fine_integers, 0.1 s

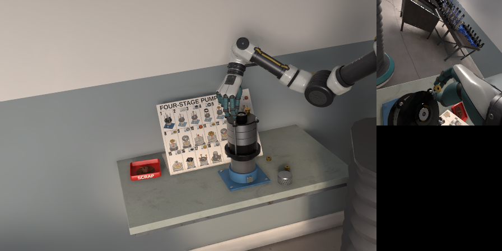R 524 -316 308, 0 1 -100, 25 97 1, 13, tips 16 32 124, 24 60 125, 6 61 125, -10 43 55, -22 42 51. Base. Camera 247 947 880, 31 -85 -43, -95 -30 -9
52396,-31553,30831,-3953,-31124,-106,1306,1564,3213,12400,2428,5958,12522,614,6080,12493,-994,4336,5549,-2204,4154,5095,0,0,0

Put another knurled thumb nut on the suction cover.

52250,-31608,29540,-2595,-31304,-8,20,1729,4515,11999,2291,5319,12323,592,5409,12212,-1005,4362,5528,-2145,4167,5146,-8,-8,1
